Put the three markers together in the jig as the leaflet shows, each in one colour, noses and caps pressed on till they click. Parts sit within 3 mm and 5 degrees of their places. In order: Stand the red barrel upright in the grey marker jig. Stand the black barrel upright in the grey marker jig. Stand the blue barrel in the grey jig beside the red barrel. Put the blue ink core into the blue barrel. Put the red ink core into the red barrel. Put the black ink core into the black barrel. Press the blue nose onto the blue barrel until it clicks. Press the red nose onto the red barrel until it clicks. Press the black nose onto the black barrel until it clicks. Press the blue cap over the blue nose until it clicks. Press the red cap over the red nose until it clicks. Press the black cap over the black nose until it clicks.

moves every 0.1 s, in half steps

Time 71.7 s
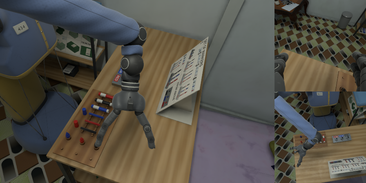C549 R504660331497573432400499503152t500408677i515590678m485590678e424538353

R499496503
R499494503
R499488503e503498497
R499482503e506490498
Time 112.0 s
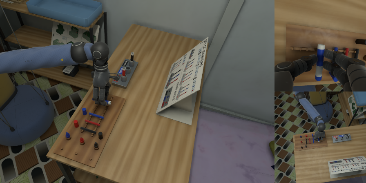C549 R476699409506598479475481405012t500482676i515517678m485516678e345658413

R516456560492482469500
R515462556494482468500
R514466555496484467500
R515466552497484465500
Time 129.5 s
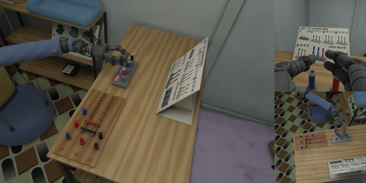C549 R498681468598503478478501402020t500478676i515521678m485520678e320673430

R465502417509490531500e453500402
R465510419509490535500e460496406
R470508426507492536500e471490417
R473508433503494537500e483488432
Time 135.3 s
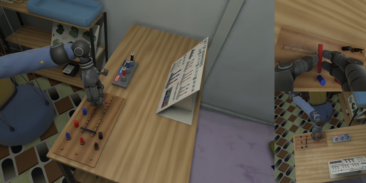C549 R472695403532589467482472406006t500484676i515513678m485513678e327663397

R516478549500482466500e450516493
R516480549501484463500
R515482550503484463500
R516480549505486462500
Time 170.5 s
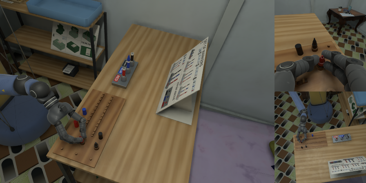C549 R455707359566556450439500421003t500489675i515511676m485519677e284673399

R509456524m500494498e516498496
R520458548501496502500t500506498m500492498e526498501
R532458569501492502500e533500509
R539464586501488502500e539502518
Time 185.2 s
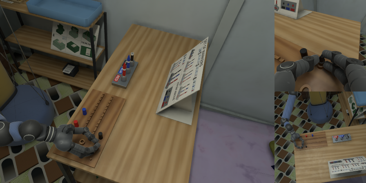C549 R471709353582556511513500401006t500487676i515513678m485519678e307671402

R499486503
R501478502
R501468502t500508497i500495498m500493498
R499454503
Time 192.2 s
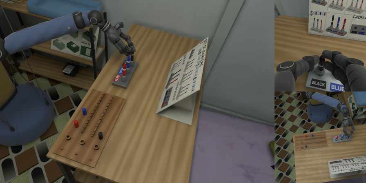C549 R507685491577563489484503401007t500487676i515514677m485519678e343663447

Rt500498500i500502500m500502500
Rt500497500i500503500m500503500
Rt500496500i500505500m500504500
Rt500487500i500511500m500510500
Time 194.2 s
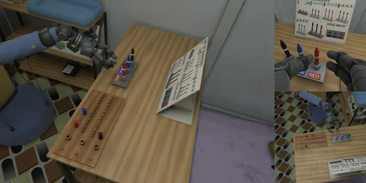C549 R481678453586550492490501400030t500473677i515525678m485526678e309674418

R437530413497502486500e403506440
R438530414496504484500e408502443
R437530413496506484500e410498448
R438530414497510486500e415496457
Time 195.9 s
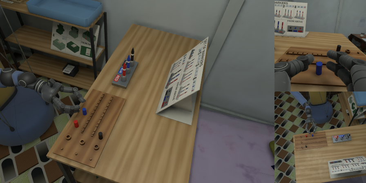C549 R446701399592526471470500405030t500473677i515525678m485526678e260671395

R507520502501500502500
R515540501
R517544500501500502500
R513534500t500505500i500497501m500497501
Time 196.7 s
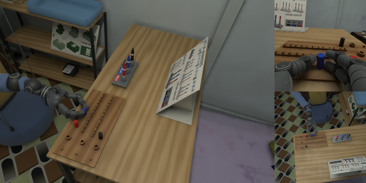C549 R450712398592527471470500405019t500479677i515521679m485521678e265673398

Rt500506500i500494500m500494500
Rt500502499i500498499m500498499
Rt500512494i500491496m500491496
Rt500523488i500482492m500482492
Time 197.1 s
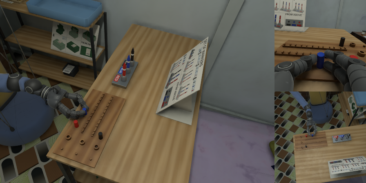C549 R450712398592527471470500405014t500482677i515518678m485519678e265673398

Rt500531483i500476489m500476489
R498494501t500529485i500477490m500477490e503498490
R498488501
R501476502
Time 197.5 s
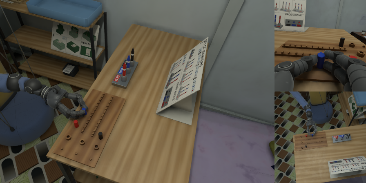C549 R450712398592527471470500405011t500484676i515518678m485518678e265673397

R502468506
R507458512502500499500
R514452525506500500500
R530446546515500501500e527506515
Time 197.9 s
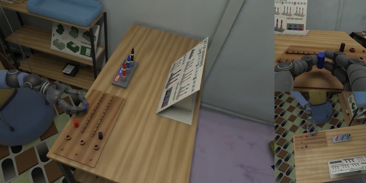C549 R451704401592528472470502404011t500484676i515518678m485518678e265673398

R544446565523500500500e543512529
R552446576528500500500e550514541
R553450583530500501500e552516549
R554448582530500499500e557512549
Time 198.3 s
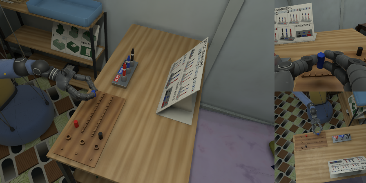C549 R462693416592533478470520407011t500484676i515518678m485518678e276676407

R554452582526498501500
R554452582520498501500
R553452583511498502500e567506554
R555452584503500501500e575502551
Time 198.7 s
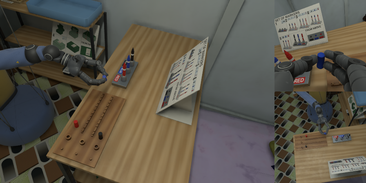C549 R474684433591537484470534411011t500484676i515518678m485518678e289678419

R555452584494500502500e578496550
R554452587485498501500e584492552
R553452585477498502500e590488552
R553454585471500502500e594482552
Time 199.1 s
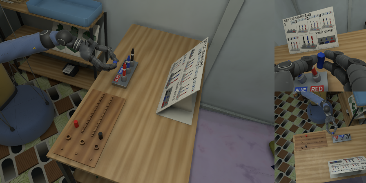C549 R486674451591536481471525408011t500484676i515518678m485518678e306676430

R556454586469500503500e599476553
R557460588469500503500e598472557
R556468586471500502500e593470559
R543492569477502502500e567474547
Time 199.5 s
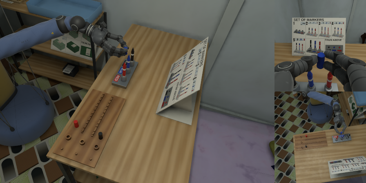C549 R498666468591533473471503404011t500484676i515518678m485518678e326671442

R529516549485502501500e542482533
R512526525494500500500
R502520510
R497510503
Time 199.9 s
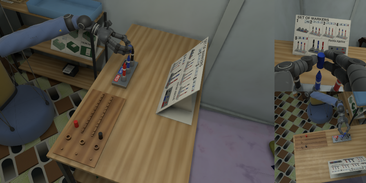C549 R502670475590531471470496405011t500484676i515518678m485518678e331669446

R498502501
hold
hold
R497506503503500501500
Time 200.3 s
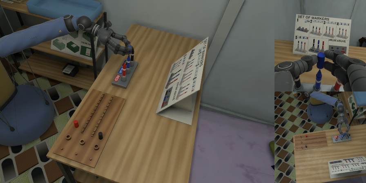C549 R502671475590531471470497405011t500484676i515518678m485518678e331669446

R496516501504500500500
R496522501
R496522501
R497520503
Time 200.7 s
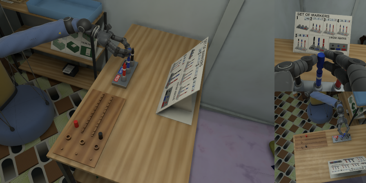C549 R502675475590532472470499405011t500484676i515518678m485518678e329670447

R499520503
R499518503e502498495
R499516503501500502500
R498512501
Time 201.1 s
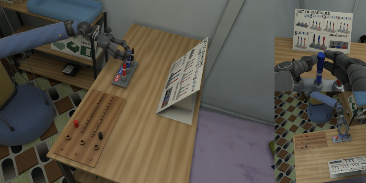C549 R502680475590533471470499405011t500484676i515518678m485518678e329670446

R497512503t500527486i500476489
R497512503
R499516503
R498520501
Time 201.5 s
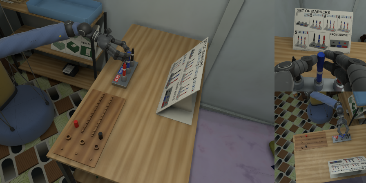C549 R502681475590532472470499405011t500484676i515518677m485518678e328670447

R498522501
R498522501t500528485i500477490
hold
hold
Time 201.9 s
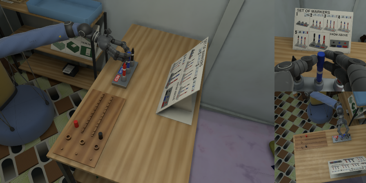C549 R502681475590532472470499405011t500484676i515518677m485518677e328670447

R498506501
R498494501
R498484501
R499478503e506498493
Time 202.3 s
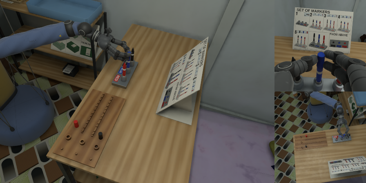C549 R502680475590533472470499405011t500484676i515518678m485518677e328670447

R497480503
hold
hold
R499498503
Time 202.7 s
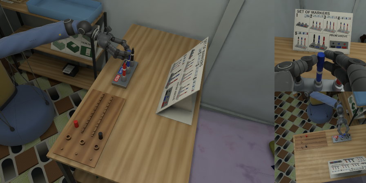C549 R502678475590533472470499405011t500484676i515518678m485518677e329670446

R499500503
R499506503
R499510503t500522490i500483493m500483493
R499508503t500508497i500494498m500494498
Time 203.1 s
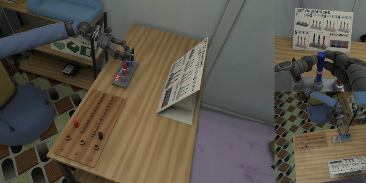C549 R502680475590533472470499405012t500484676i515518678m485518678e329670447

R499504503t500499500i500501500m500501500
Rt500498500i500502500m500502500
Rt500497500i500503500m500503500
Rt500497500i500504500m500504500
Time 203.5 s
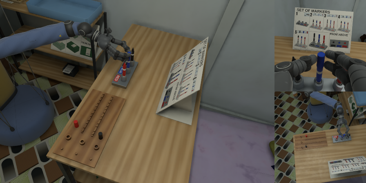C549 R502681475590533472470499405018t500480676i515521678m485521678e329670447

Rt500492500i500506500m500506500
Rt500493500i500504500m500504500
hold
Rm500501500
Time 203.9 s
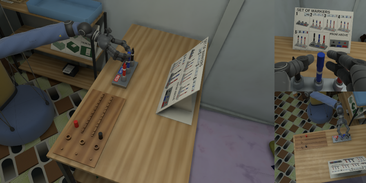C549 R502681475590533472470499405029t500473676i515525678m485525678e329670447

R499488503
R498476501
R491458493
R484444480e497502482
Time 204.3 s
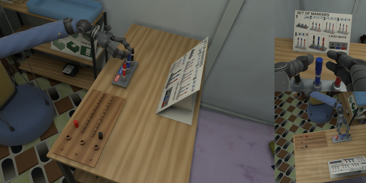C549 R501675474590533472470499404030t500473676i515525678m485526678e328670446

R469454456504502499500e480508463
R451476431506504498500e455516449
R439500416507504497500e438520442
R440514414507504497500e431520441
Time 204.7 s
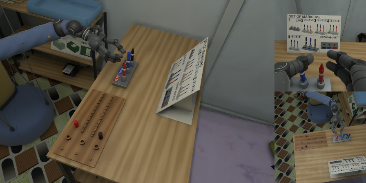C549 R490671458590534471468504405030t500473676i515525678m485526678e320673437

R440524414507506497500e429518441
R441526417507506497500e429514443
R440526416507506497500e428510444
R441528417506506498500e428506446
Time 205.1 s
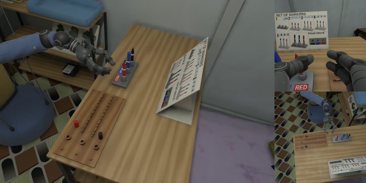C549 R478677440589534470465510407030t500473676i515525678m485526678e304676424

R439528418503506497500e430504445
R439526418499506498500e432500444
R440526416497506499500e435498446
R440526416497506499500e435494447
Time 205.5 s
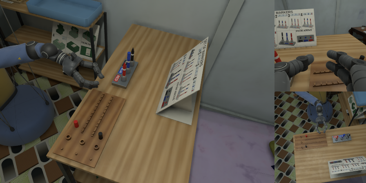C549 R465684421588533466461511409030t500473676i515525678m485526678e289677413

R440526416495506498500e435492447
R441526417491506499500e438488449
R440526420489506500500e440486450
R441526417489506500500e442484449
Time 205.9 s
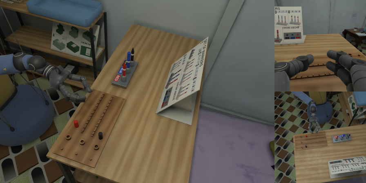C549 R452690403587531461457505410030t500473676i515525678m485526678e275674401

R440530416490506497500e442482447
R443532417490506497500e443480451
R452532428491504499500e455480459
R466530442494502500500
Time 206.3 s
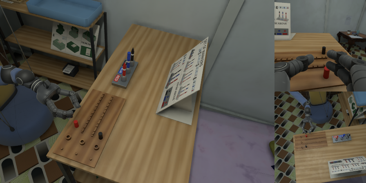C549 R441697386586527457455500411030t500473676i515525678m485526678e263670391

R481526467496502500500
R494522485
R501512497
hold
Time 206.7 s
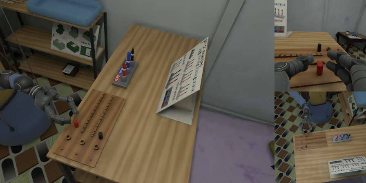C549 R440701382586526456454499411030t500473676i515525678m485526678e261669389

R499498503
hold
hold
R502514499
R509536496501500502500
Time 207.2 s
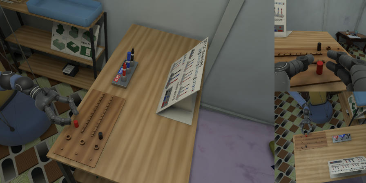C549 R441704382586527456454499411030t500473676i515525678m485526678e261669390

R511542494e515502501
R511534494t500501500i500499500m500499500e515502499
R507524497t500504500i500495500m500495500e511502500
R504518500e507502502
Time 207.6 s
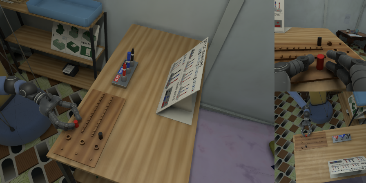C549 R443711380585527456454499411026t500475676i515523678m485523678e264670391

R501508502t500504500i500495500m500495500e504500500
R501504502t500504500i500495500m500495500e504498499
Rt500504500i500495500m500495500
Rt500504500i500495500m500495500
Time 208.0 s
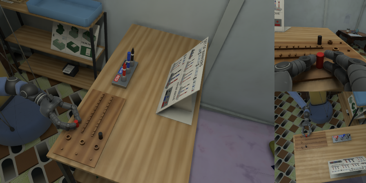C549 R443712380585527456454499411017t500479676i515518678m485518678e265670391

Rt500499500i500499500m500499500
Rt500507498i500494498m500494498
Rt500519492i500486494m500486494
R498494501t500529486i500478490m500478490
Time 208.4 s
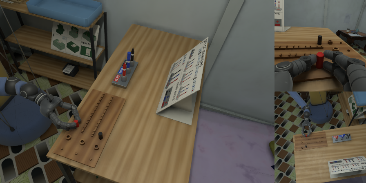C549 R443712380585527456454499411013t500481676i515517678m485517678e265670391

R498490501t500528486i500478490m500478490
R499480503t500528486i500477490m500477490
R499470503t500524489i500479491m500479491
R504462509t500518492i500483493m500484493
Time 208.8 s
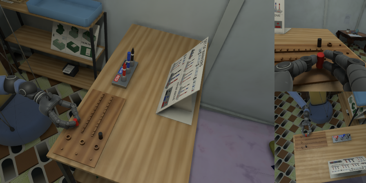C549 R443708380585527456454499411012t500482675i515517678m485517678e264670391

R511456519
R526452540500498500500e523504504
R540450562500494500500e538508509
R550452575500492500500e546510521
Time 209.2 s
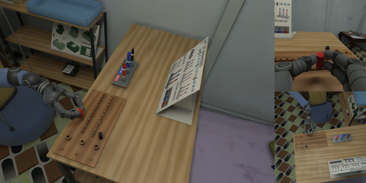C549 R450699390587528458457499410012t500482675i515517678m485517678e269671392

R554454580501492502500e551512528
R554456582499490503500e553510527
R554458582499488503500e554508525
R554458580500488500500e554504525
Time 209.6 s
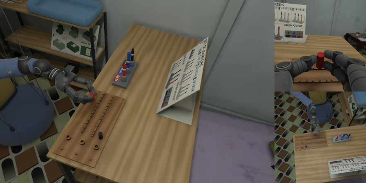C549 R462690407589529464463498407012t500482675i515517678m485517678e280673399

R553458583500488500500e556504524
R554458582501488502500e559502525
R554458582499488503500e561502526
R554458582499488503500t500519492i500482493m500483493e561498526
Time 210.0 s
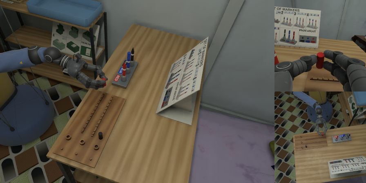C549 R474682425591530472471497404012t500482675i515517678m485517678e293674405

R553458583501488502500t500518492i500483493e561498526
R554456582500488500500t500519492i500482493e563496530
R554458582500490500500t500518492i500483493e563494532
R554460582500490500500e565492535
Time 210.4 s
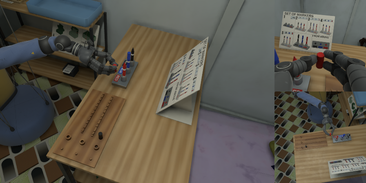C549 R486673442593530478478497402012t500482675i515517678m485517678e306674412

R554462582501490502500e565492537
R548472576499492503500e559492538
R538484562500494500500t500519492i500482493e547492534
R524498540500496500500t500518492i500483493
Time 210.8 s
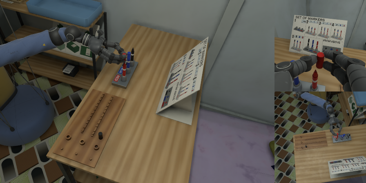C549 R496669456593531483483497401012t500482675i515517678m485517678e318672421

R510510520
R501508508
hold
hold
hold
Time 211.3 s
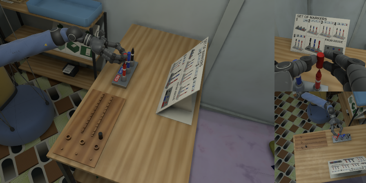C549 R497671458594531484484497401012t500482675i515517678m485517678e319672422

R498508501501500502500
R497516499
R496522501501500502500
R496522501
